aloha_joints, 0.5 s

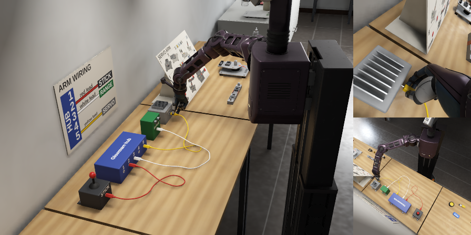R joints 72 66 -119 62 -84 42 -66, 433 -503 45, 31 42 -85, -29 -81 -51, 6, tips 11 31 104, 20 49 105, 5 50 104, -8 36 48, -18 35 43. Torso joints 768. Base. Camera 217 1192 1003, 10 -86 -50, -99 -10 -4
[1.254, 1.149, -2.081, 1.081, -1.472, 0.726, -1.149, 0.08, 0.011, 0.031, 0.104, 0.020, 0.049, 0.105, 0.005, 0.050, 0.104, -0.008, 0.036, 0.048, -0.018, 0.035, 0.043, 0.768, 0.000, 0.000, 0.000]

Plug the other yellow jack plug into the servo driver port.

[1.237, 1.094, -2.053, 0.988, -1.419, 0.750, -1.206, 0.00, 0.019, 0.066, 0.081, 0.016, 0.028, 0.095, 0.004, 0.033, 0.094, -0.009, 0.036, 0.047, -0.018, 0.035, 0.042, 0.768, 0.000, 0.000, 0.000]
